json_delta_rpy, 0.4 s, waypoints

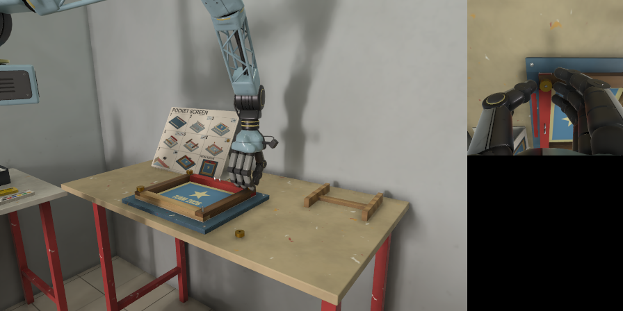R 752 -37 69, -2 -2 -100, -95 -32 3, 31, tips 0 -28 176, 30 25 178, 0 26 178, -30 26 178. Camera 169 -948 433, 48 84 -25, 86 -50 -2

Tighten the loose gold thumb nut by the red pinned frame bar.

{"arm": {"position": {"x": -1.7, "y": 1.0, "z": 0.0}, "rotation": {"roll": 0.1, "pitch": 0.2, "yaw": 43.2}, "thumb": {"thumb_x": 0.0, "thumb_y": -1.1, "thumb_z": -0.6}, "index": {"index_x": 0.0, "index_y": -0.7, "index_z": -0.3}, "middle": {"middle_x": 0.0, "middle_y": 0.7, "middle_z": 0.2}, "ring": {"ring_x": 0.0, "ring_y": 0.3, "ring_z": 0.1}}}
